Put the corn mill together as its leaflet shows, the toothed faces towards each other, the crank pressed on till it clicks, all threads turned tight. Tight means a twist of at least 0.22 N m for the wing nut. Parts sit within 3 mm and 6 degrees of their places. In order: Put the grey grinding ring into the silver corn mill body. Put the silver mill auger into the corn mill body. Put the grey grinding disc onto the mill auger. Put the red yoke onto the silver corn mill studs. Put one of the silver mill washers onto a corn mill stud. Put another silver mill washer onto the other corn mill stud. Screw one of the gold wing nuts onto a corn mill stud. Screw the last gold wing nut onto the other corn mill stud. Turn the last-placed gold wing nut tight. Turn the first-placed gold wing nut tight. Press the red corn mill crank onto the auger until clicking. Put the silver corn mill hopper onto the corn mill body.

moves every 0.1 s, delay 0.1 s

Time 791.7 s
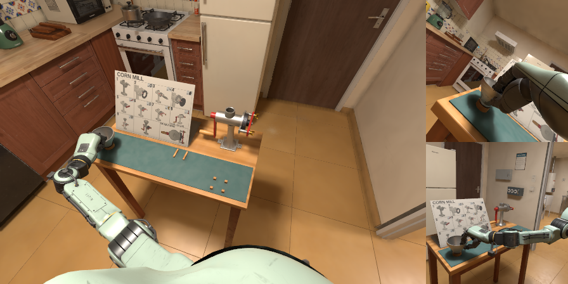C549 R372666388497577564497436577000t519545648i531561649m508562649r487548574e449638279 E531549

hold
Rr500501497
R500497500
R500491499r500501497
R500486499
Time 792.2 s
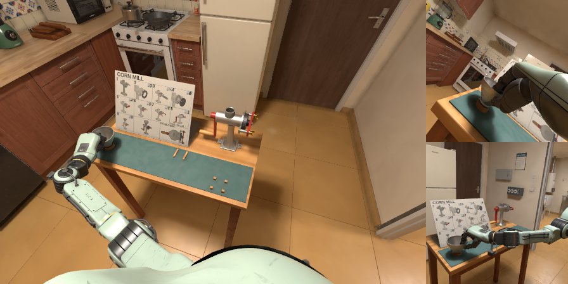C549 R372664388497577564497436577000t519545648i530561650m508562649r487550570e449638279 E531549

R500484499
R500478500r500502499
R500470500
R509467501500502500500
R524469502499505500500
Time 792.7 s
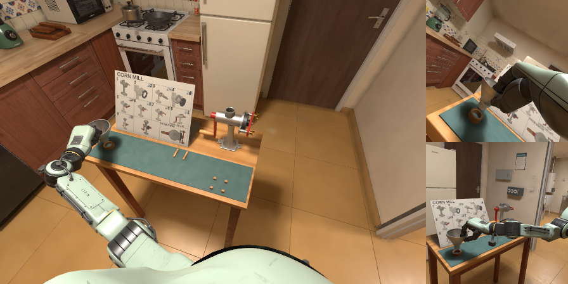C549 R373651388498577564498436577000t519545648i530561650m508562650r487552568e449638279 E531549

R537474503499507501500
R545478504499508501500
R548482504499509500500
R548483504498509501500
R549483504498510501500
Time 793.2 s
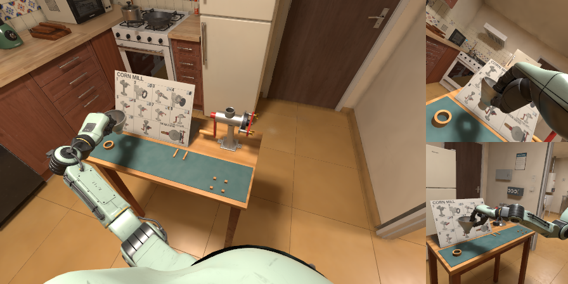C549 R397639390505579561510439578000t519545648i530561650m508562649r487552568e457644280 E531549

R549483504498510500500m498483490
R549482504498510500500
R549482505499510500500
R549483505499509500500
R549483504498509500500
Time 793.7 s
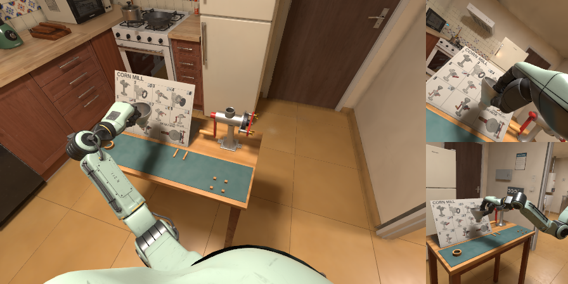C549 R424629392514581557525442578000t519545648i530561650m508562649r487552568e464646283 E531549

R550482504498510500500
R549482505498510500500
R549483505498510500500
R549483505498510500500
R549482504498509500500
